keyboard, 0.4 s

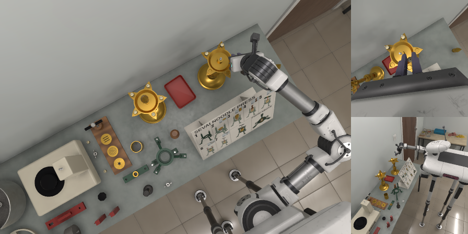R 232 926 331, -13 86 50, 98 3 20, 13. Base. Camera 2056, 0 99 10, 100 0 0

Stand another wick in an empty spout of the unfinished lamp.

> d3 f4 w2 x4 B 0 1 0.0
